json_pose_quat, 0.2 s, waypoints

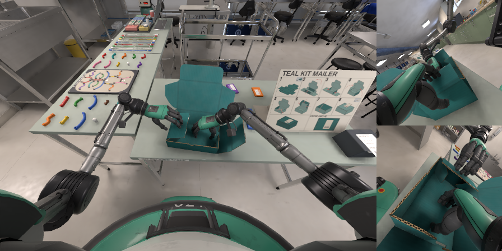R 433 -78 797, -5 2 -100, 16 99 1, 59, tips 15 11 124, 21 85 126, 4 85 125, -12 86 122, -27 88 109. L 442 75 868, -7 -50 -86, 14 85 -50, 67, tips 15 -7 124, 21 -87 125, 4 -91 126, -13 -88 121, -28 -89 109. Base. Head 0 50. Camera 104 0 1344, 59 0 -81, 0 -100 0
{"right": {"position": [0.433, -0.078, 0.797], "rotation": [0.028, -0.079, -0.996, -0.008], "gripper": 0.059, "thumb": [0.015, 0.011, 0.124], "index": [0.021, 0.085, 0.126], "middle": [0.004, 0.085, 0.125], "ring": [-0.012, 0.086, 0.122], "little": [-0.027, 0.088, 0.109]}, "left": {"position": [0.442, 0.075, 0.868], "rotation": [0.017, -0.076, -0.963, 0.260], "gripper": 0.067, "thumb": [0.015, -0.007, 0.124], "index": [0.021, -0.087, 0.125], "middle": [0.004, -0.091, 0.126], "ring": [-0.013, -0.088, 0.121], "little": [-0.028, -0.089, 0.109]}, "base": [0.000, 0.000, 0.000], "head": [-0.001, 0.873]}

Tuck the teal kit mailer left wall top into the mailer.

{"right": {"position": [0.432, -0.080, 0.787], "rotation": [0.035, -0.079, -0.996, -0.002], "gripper": 0.067, "thumb": [0.015, 0.007, 0.125], "middle": [0.002, 0.094, 0.128], "ring": [-0.012, 0.086, 0.121], "little": [-0.027, 0.088, 0.110]}, "left": {"position": [0.444, 0.080, 0.865], "rotation": [0.020, -0.076, -0.963, 0.256], "gripper": 0.053, "thumb": [0.015, -0.006, 0.125], "middle": [0.004, -0.084, 0.126]}}
